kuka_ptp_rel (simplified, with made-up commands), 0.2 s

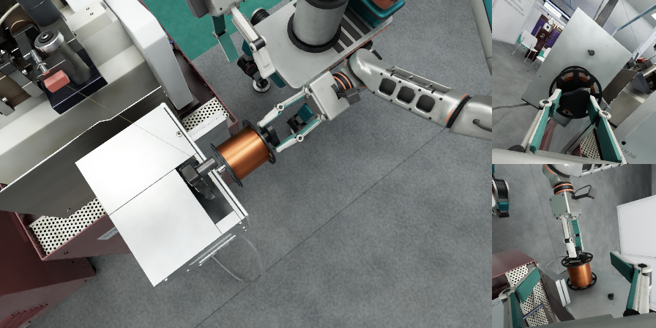R joints 96 7 -91 94 113 -57 -79, 471 199 1020, 0 64 -77, 0 77 64, 138. L joints 37 65 -97 132 89 97 107, 488 309 896, 100 -1 0, 0 -91 41, 54. Torso joints 281. Camera 670 471 1578, -13 -20 -97, -80 60 -2

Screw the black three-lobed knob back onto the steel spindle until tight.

L: PTP_REL {A1 0.40, A2 -0.05, A3 0.32, A4 -0.10, A5 0.97, A6 -0.47, A7 -15.01}
L: GRIP(45.1)
